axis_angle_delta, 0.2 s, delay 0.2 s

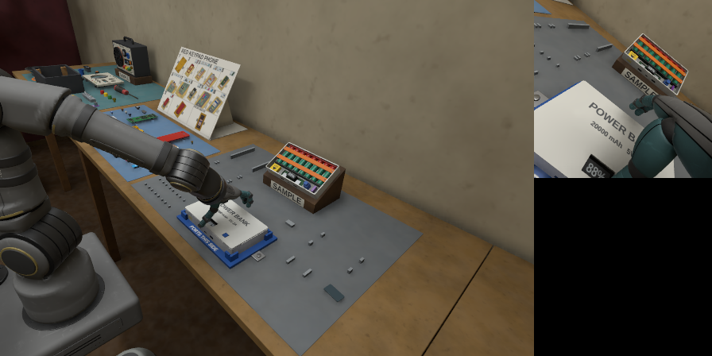R 401 -101 42, 2 17 -98, 100 -1 2, 81, tips 12 -25 94, 18 104 95, 4 104 96. Base. Camera 51 -585 508, 60 61 -52, 73 -68 6

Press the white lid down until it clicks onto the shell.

position: 0.0 0.0 1.8; thumb: 0.0 0.0 0.0; index: 0.0 0.0 0.0; middle: 0.0 0.0 0.0
base: 0.0 0.0 0.0
